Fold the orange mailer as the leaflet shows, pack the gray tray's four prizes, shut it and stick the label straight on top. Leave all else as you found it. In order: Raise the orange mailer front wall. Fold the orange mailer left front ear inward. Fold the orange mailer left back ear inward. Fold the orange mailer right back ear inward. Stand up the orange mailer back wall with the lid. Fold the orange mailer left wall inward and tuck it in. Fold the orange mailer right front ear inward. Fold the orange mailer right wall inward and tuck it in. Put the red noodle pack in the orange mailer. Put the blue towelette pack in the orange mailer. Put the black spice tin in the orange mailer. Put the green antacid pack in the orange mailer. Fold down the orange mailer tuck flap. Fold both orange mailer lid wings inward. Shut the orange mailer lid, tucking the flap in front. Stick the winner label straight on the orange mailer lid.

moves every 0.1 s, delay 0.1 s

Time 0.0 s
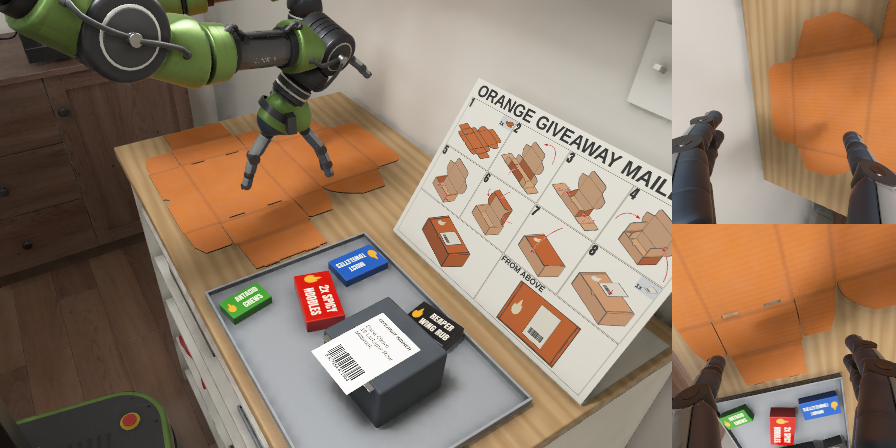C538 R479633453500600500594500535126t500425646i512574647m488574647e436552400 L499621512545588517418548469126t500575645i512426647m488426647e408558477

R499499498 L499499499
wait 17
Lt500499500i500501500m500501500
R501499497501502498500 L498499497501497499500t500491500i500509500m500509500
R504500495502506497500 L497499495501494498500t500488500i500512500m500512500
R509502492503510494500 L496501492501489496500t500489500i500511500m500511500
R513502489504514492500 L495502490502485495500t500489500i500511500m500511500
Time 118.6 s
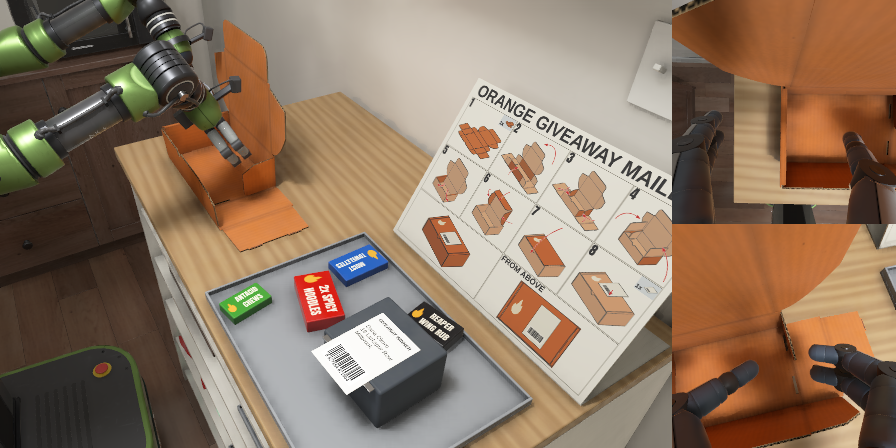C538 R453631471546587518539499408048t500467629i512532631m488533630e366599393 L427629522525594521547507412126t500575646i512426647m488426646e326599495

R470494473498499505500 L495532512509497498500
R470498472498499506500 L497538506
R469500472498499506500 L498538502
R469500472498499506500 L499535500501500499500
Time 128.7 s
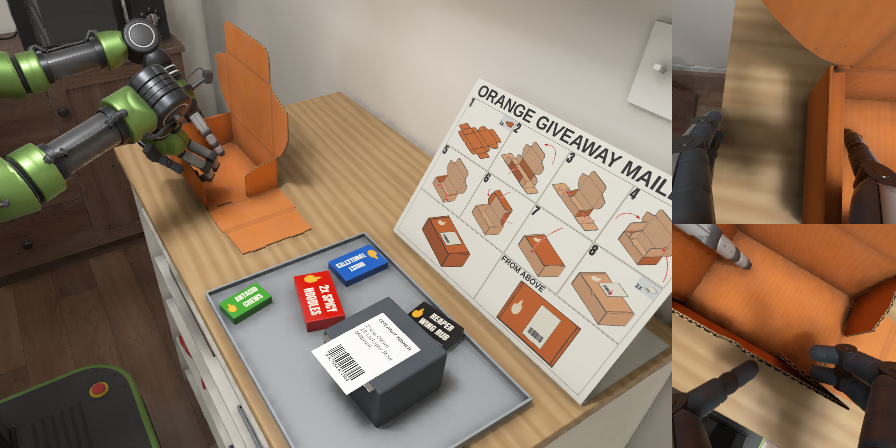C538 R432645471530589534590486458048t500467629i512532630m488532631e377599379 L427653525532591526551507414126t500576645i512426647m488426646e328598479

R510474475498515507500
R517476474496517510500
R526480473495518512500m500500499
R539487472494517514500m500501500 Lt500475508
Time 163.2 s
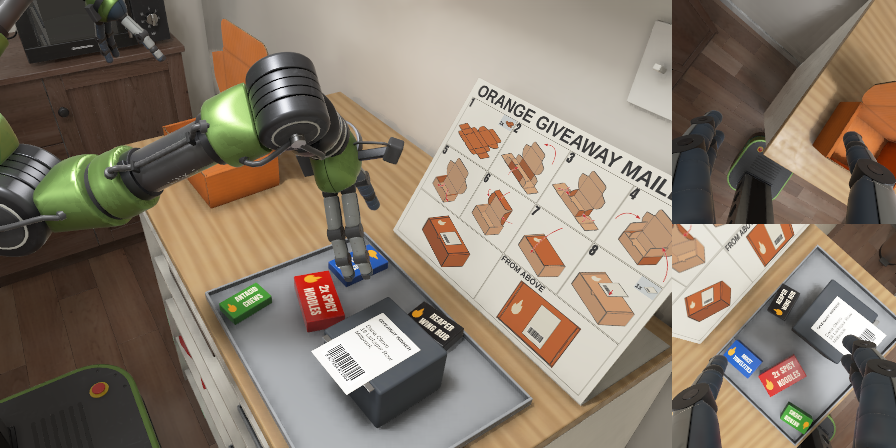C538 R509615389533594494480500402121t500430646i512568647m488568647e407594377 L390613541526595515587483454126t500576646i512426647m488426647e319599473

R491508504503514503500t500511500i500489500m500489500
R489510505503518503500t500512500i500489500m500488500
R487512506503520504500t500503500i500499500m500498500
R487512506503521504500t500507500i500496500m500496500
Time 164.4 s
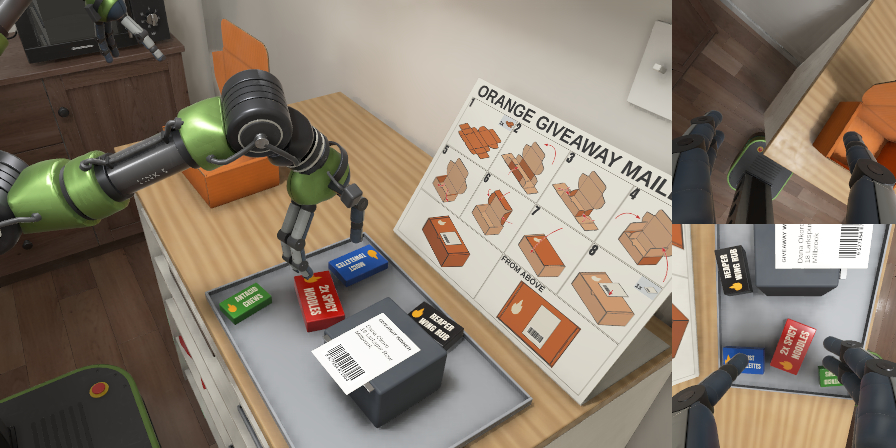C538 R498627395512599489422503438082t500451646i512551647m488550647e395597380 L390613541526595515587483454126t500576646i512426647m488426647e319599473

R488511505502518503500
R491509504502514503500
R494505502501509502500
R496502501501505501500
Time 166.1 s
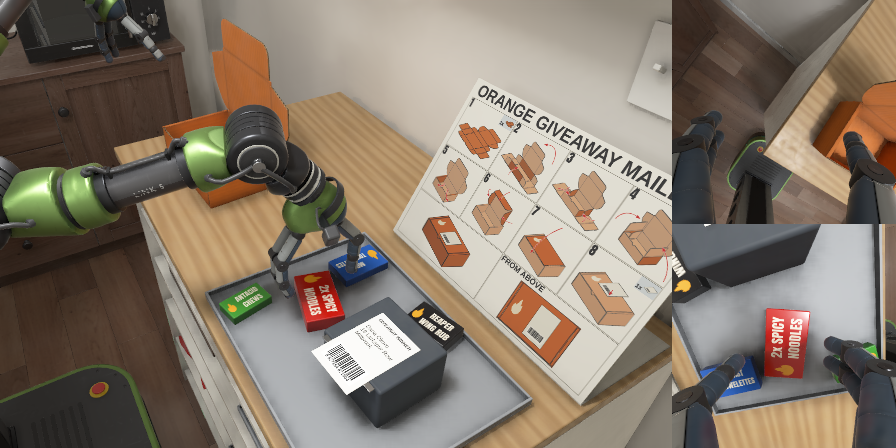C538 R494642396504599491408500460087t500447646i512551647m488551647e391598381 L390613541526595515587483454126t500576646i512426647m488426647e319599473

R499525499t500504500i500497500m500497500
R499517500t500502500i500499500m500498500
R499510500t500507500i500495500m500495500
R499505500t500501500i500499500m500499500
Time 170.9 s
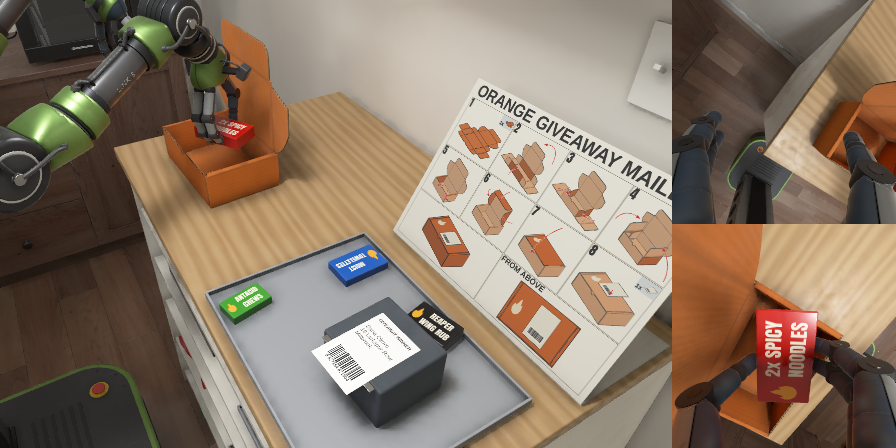C538 R446626484510599496467500406053t500466645i512537647m488534646e390596400 L390613541526595515587483454126t500576646i512426647m488426647e319599473

R474520543501486500500
R479528534501489500500
R486536522501492500500
R492540512501495500500
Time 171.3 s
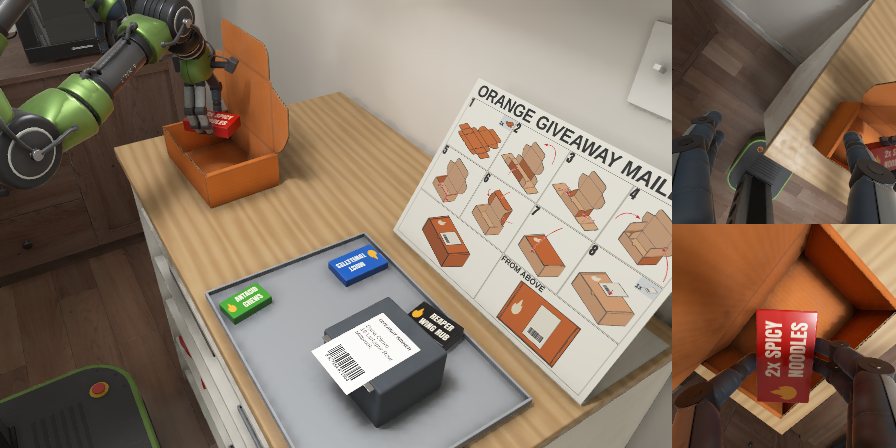C538 R436632501510599498483500401053t500466645i512537647m488534646e390593408 L390613541526595515587483454126t500576646i512426647m488426647e319599473

R497540504
R499536500
R500529499 L500499499
R500522498
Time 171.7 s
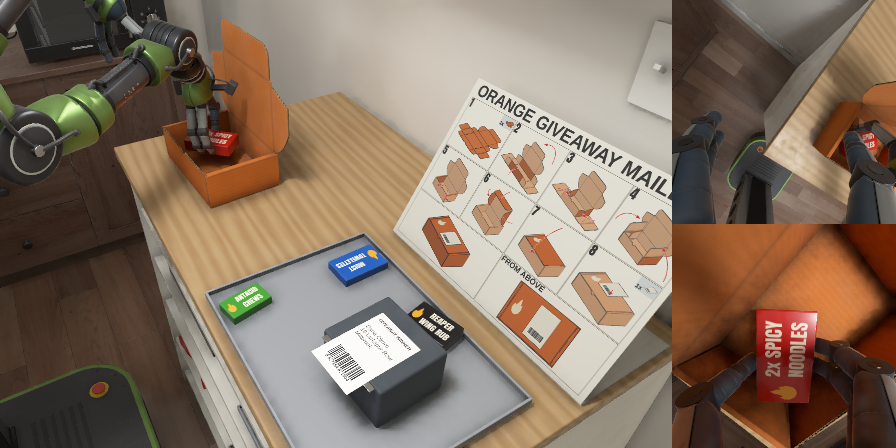C538 R434646504510599499488500401053t500466645i512537647m488534647e390593409 L390613541526595515587483454126t500576646i512426647m488426647e319599473

R499514499
R499509499t500509499i500491499m500492499
Rt500503500i500497500m500497500
Rt500499500i500501500m500501500
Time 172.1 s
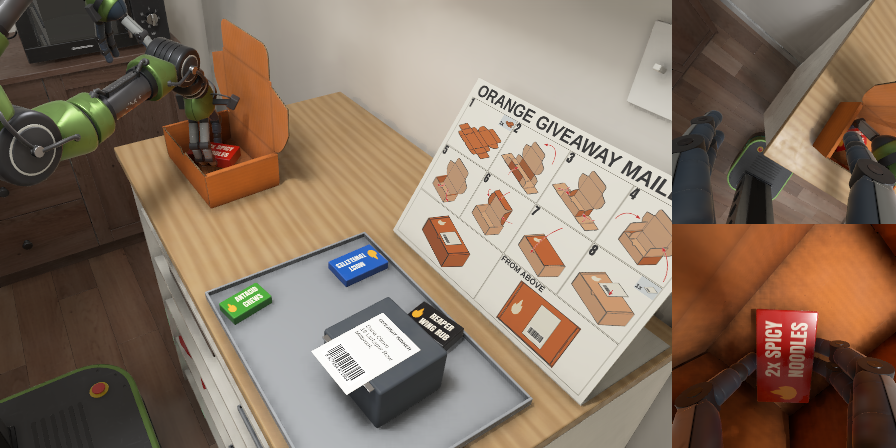C538 R434652504510599499488500401053t500465645i512537647m488534647e390593409 L390613541526595515587483454126t500576646i512426647m488426647e319599474

Rt500498500i500502500m500502500
Rt500497500i500504500m500503500
Rm500503500
hold
Rt500498500i500499500m500502500
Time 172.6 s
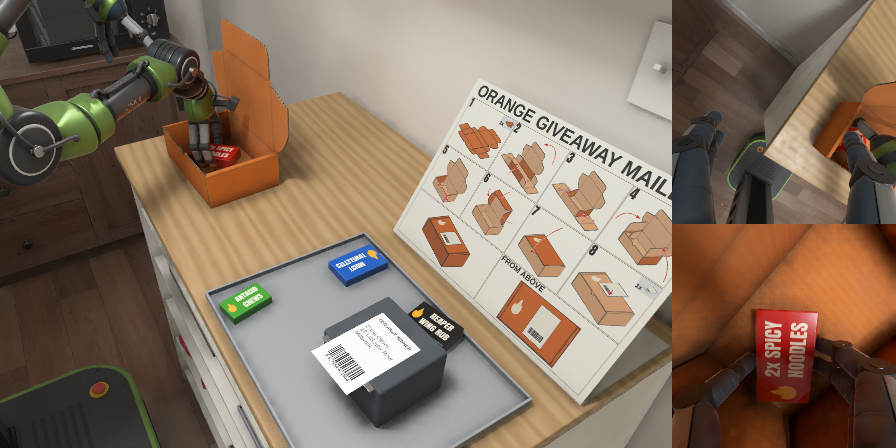C538 R434652504510599499488500401061t500462645i512541647m488538647e390593409 L390613541526595515587483454126t500576646i512426647m488426647e319599474

hold
hold
Rm500501500
hold
R500499498
R501499497
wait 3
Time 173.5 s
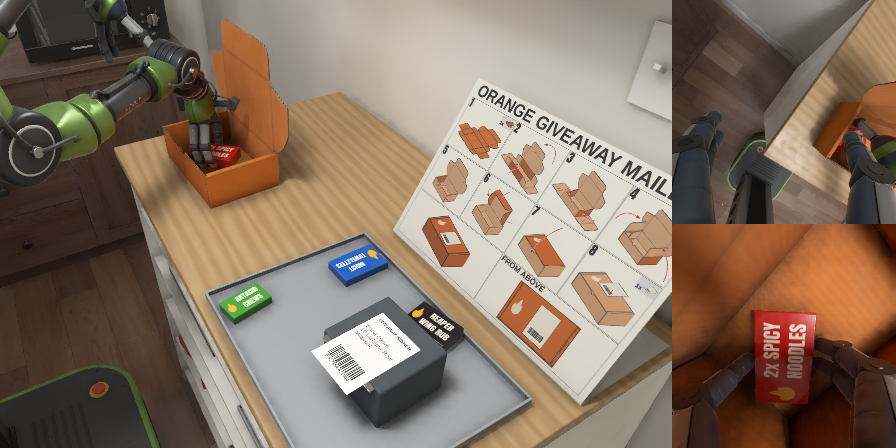C538 R435652504510599499488500401062t500460645i512540647m488539647e390593408 L390613541526595515587483454126t500576646i512426647m488426647e319599474

R499494499
R499487499
R499474499
R499463497500499500500t500495500i500503500m500504500
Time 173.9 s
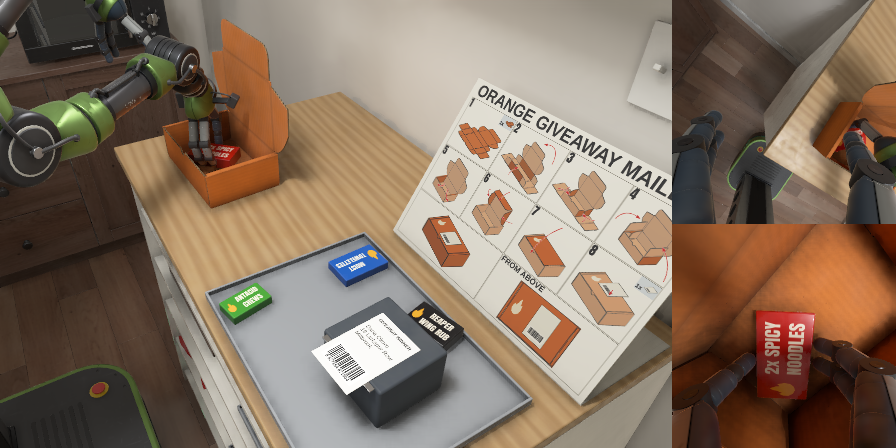C538 R434650504510599499488500401062t500460645i512540647m488539647e390593408 L390613541526595515587483454126t500576646i512426647m488426647e319599474

R497454490500498500500t500492500i500507500m500507500
R496454479500497500500i500506500m500507500
R497462464500494500500
R502473452499492500500
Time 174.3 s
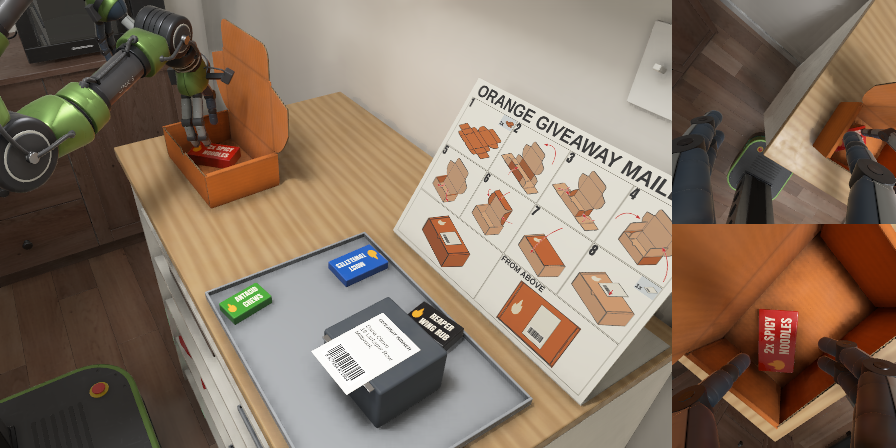C538 R434635500510599500490501400075t500453645i512546647m488545647e389594406 L390613541526595515587483454126t500576646i512426647m488426647e319599474

R511484443499490500500
R520490439499490501500
R528495439500490501500
R534497440500490500500
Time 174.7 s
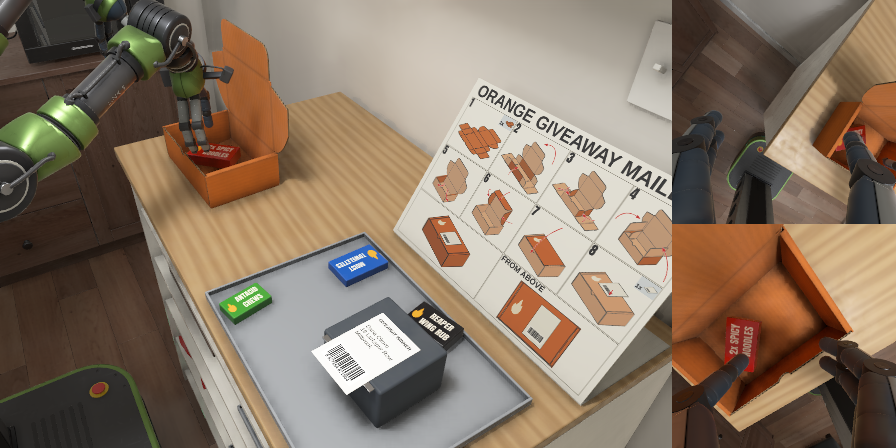C538 R438629481510599501502501400077t500452645i512546647m488546647e386597395 L390613541526595515587483454126t500576646i512426647m488426647e319599474

R537499442499489500500
R539500444499489500500
R541500446499489500500
R542501447500490500500
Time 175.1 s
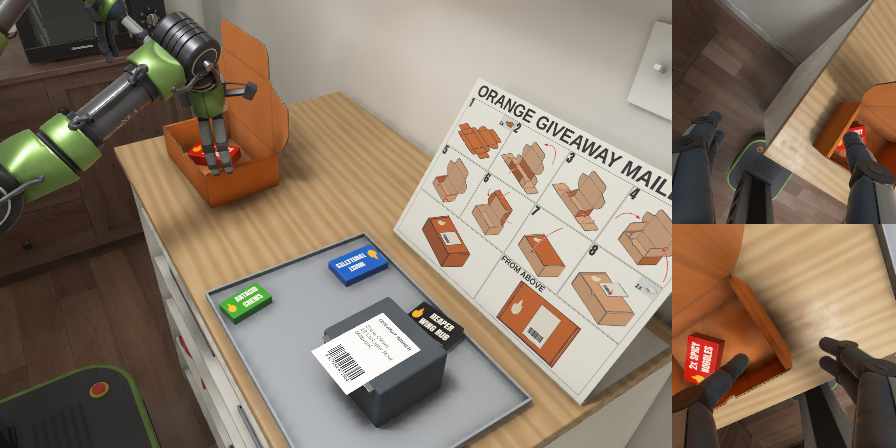C538 R451629461510600502515501401077t500452645i512546647m488546647e386598387 L390613541526595515587483454126t500576646i512426647m488426647e319599474

R544501448499490500500
R546501449499490500500
R547502451499489500500
R548502452500489500500
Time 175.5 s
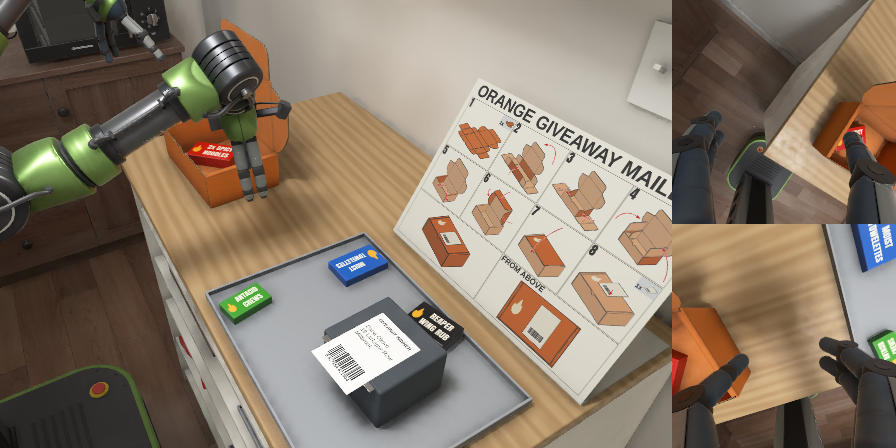C538 R466629443509600503527501404077t500452645i512546647m488546647e391598386 L390613541526595515587483454126t500576646i512426647m488426647e319599474

R550502454500489499500
R552502456500490499500
R554503460499490499500
R555503464499490500500
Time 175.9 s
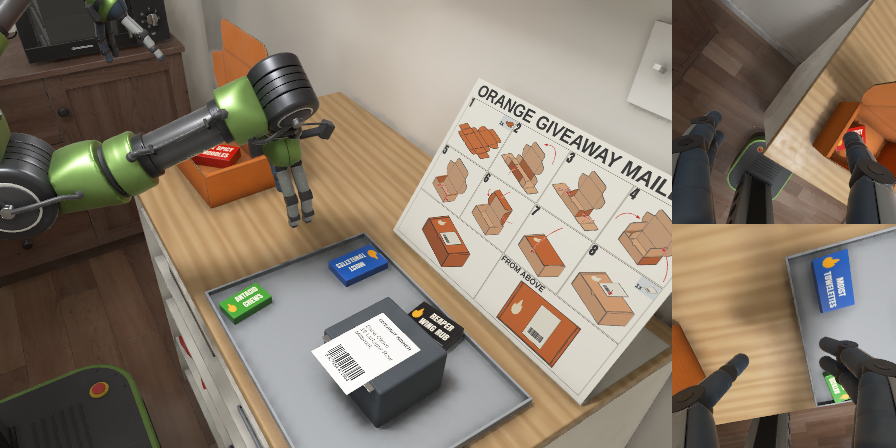C538 R484631427509599505540501408077t500452645i512546647m488546647e402595386 L390613541526595515587483454126t500576646i512426647m488426647e319599474

R555502472499490500500
R553501480499490500500
R542500489500492499500
R530500495500495499500
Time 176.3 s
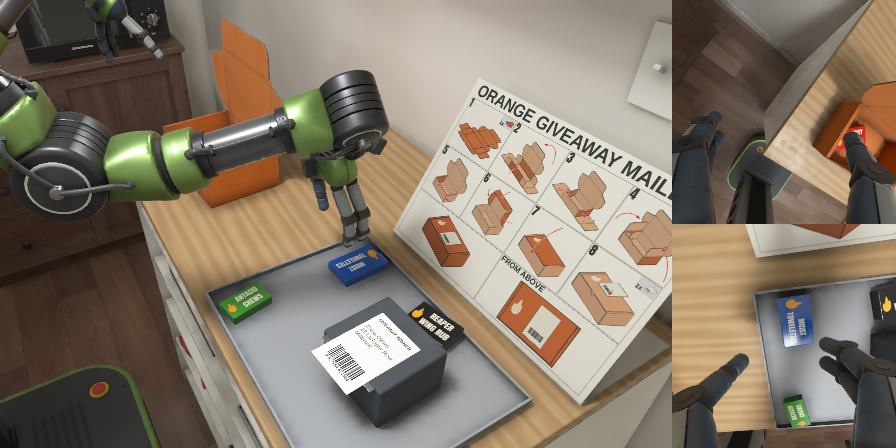C538 R503632418508600505550501414077t500452645i512546647m488546647e420588386 L390613541526595515587483454126t500576646i512426647m488426647e319599474

R516499499
R508499500
R503499500500499500500
R501499500
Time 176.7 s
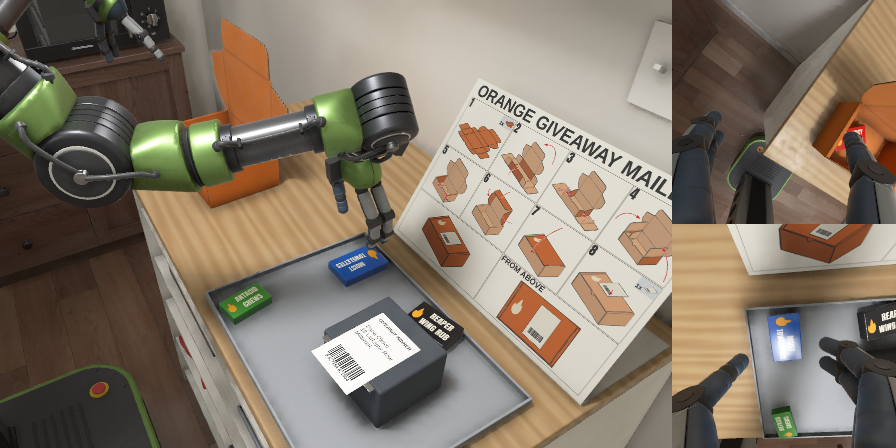C538 R510632417508599506553501415077t500452645i512546647m488546647e429582386 L390613541526595515587483454126t500576646i512426647m488426647e319599473

hold
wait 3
R498499500
hold
R498499501
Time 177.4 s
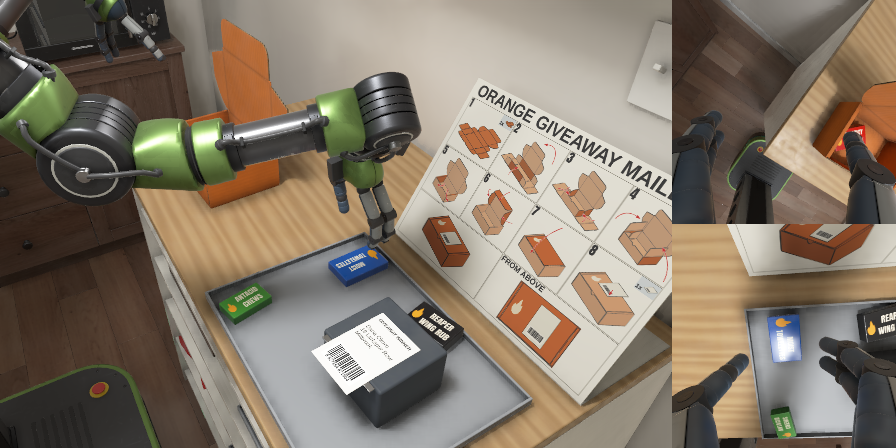C538 R510632417508600506554501416077t500452645i512546647m488546647e429582386 L390613541526595515587483454126t500576646i512426647m488426647e319599473

hold
hold
hold
R499504499t500501500m500499500
R499510499500501500500
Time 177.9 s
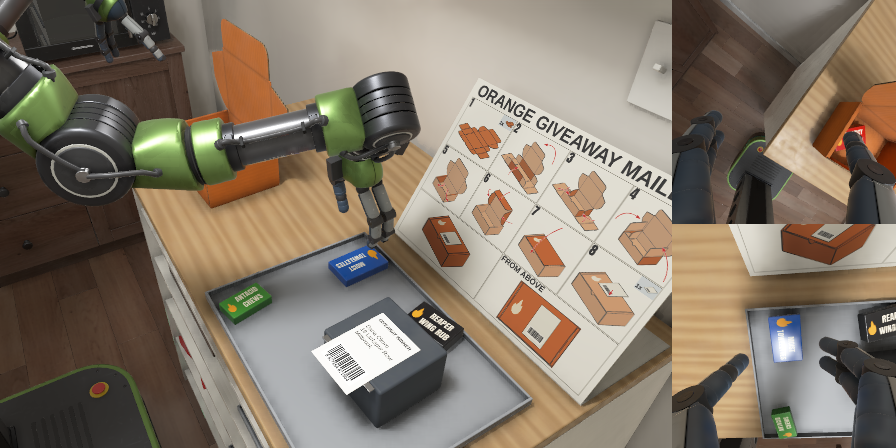C538 R510632418508600506554501416077t500452645i512546647m488546647e429582386 L390613541526595515587483454126t500576646i512426647m488426647e319599473

R499520500
R499527500500502499500
R498533500
R498534500
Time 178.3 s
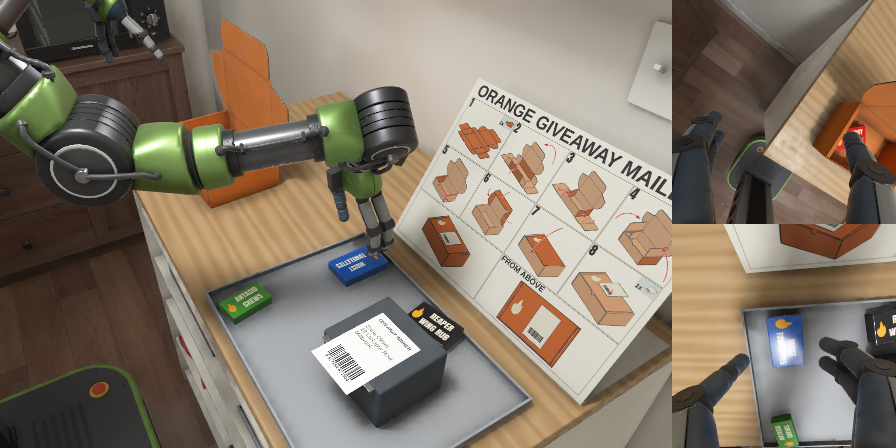C538 R510638418508600506553501415076t500453645i512546647m488546647e429582386 L390613541526595515587483454126t500576646i512426647m488426647e319599473

R499531500500501500500
R499525500t500504500i500496500m500496500
R499517500i500497500m500497500
R499510500i500497500m500497500
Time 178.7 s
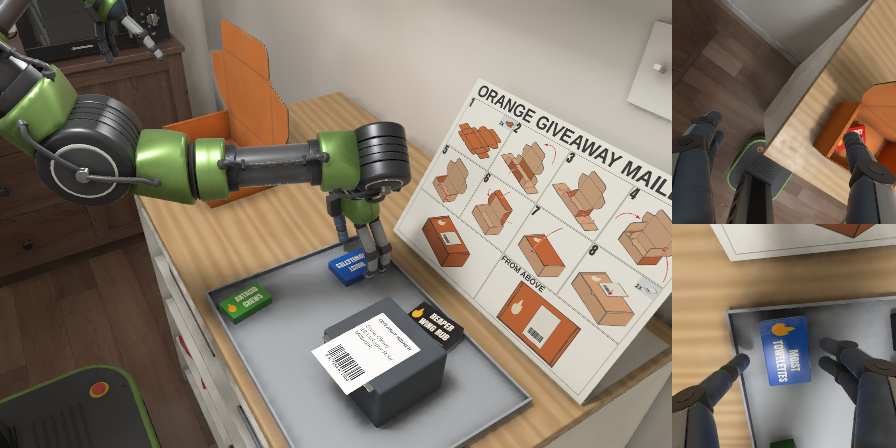C538 R509649418508600506552501414074t500454645i512546647m488545647e429582386 L390613541526595515587483454126t500576646i512426647m488426647e319599473

Rt500505500i500497500m500497500
Rt500501500i500499500m500499500
Ri500499500
Rt500504500i500496500m500496500
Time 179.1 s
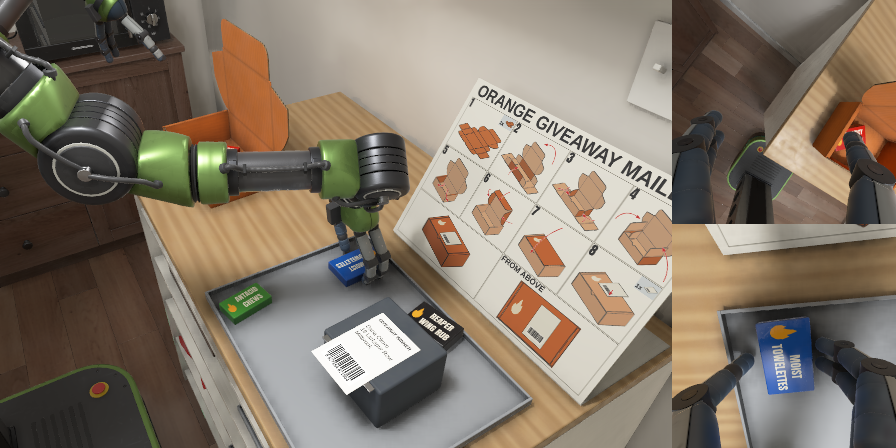C538 R509652418508600506551501414067t500458645i512542647m488542647e430582386 L390613541526595515587483454126t500576646i512426647m488426647e319599473

Rt500505500i500495500m500495500
Rt500505500i500495500m500495500
Rt500505500i500495500m500495500
Rt500505500i500495500m500495500
Rt500505500i500495500m500495500
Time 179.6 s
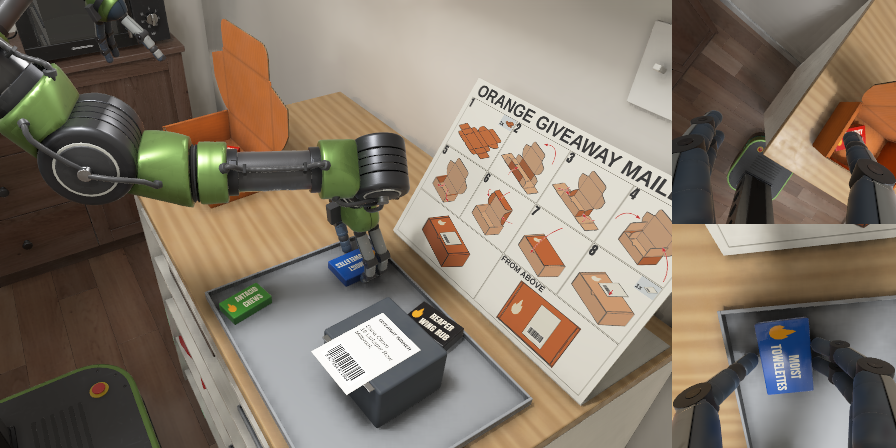C538 R510652418508600506551501414056t500463645i512537647m488537647e430582386 L390613541526595515587483454126t500576646i512426647m488426647e319599473

Rt500500501i500495500m500499500
Rt500502500i500498500m500498500
Rt500508498i500495499m500494499
Rt500514496i500492498m500490498
Rt500514497i500490498m500490498
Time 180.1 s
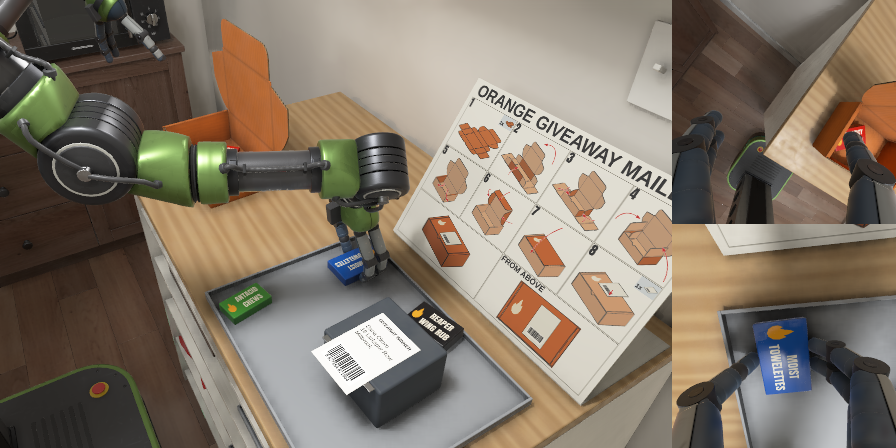C538 R509652418508600506551501414052t500465645i512534647m488535647e430582386 L390613541526595515587483454126t500576646i512426647m488426647e319599473

Rt500513497i500489498m500489498
Rm500488498
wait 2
R497495499
R493489498500501500500
R484482498500503500500
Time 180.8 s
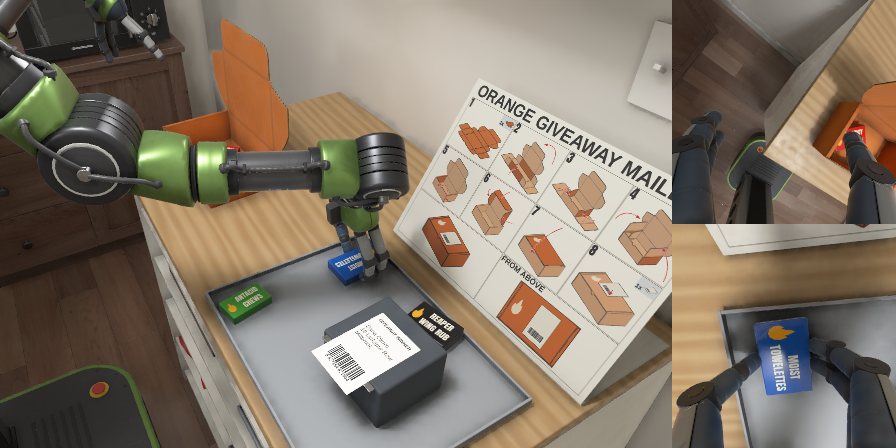C538 R509652418508600506551501414049t500467645i512534647m488534647e429582386 L390613541526595515587483454126t500576646i512426647m488426647e319599473

R472477500500506500500
R460474505500509500500
R451473510500511500500
R446474519500512500500
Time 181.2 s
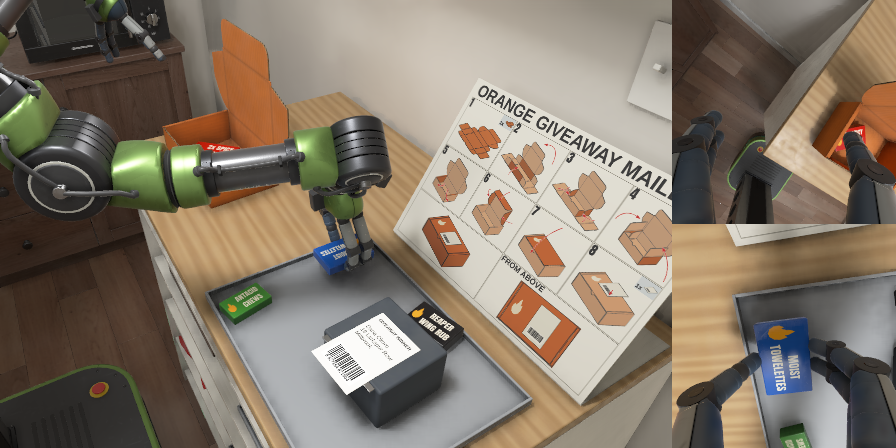C538 R502645418509599505546501411049t500467645i512534647m488534647e419588385 L390613541526595515587483454126t500576646i512426647m488426647e319599473

R445475526500512500500
R447477533500512500500
R449479536500512500500
R451481540500513501500
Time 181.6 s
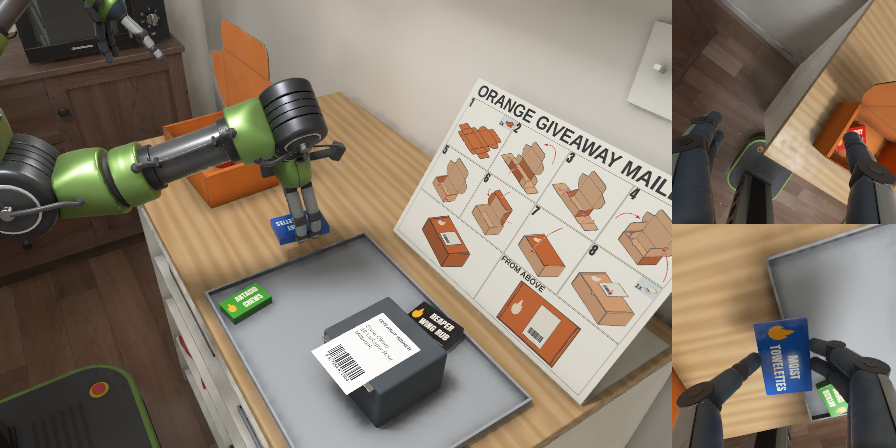C538 R483636426510599503533500406049t500467645i512534647m488534647e402595385 L390613541526595515587483454126t500576646i512426647m488426647e319599474

R452482542500513501500
R454484544501513501500
R455485546501512500500
R458487549501512500500
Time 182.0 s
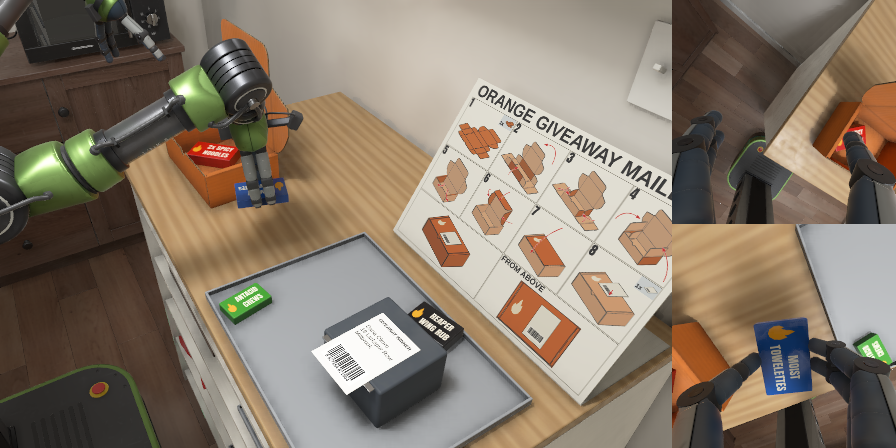C538 R467630441510600501518500402049t500467645i512534647m488534647e390598385 L390613541526595515587483454126t500576646i512426647m488426647e319599474

R460489551501512500500
R463493553501513500500
R467497555501513500500
R474503556501512500500
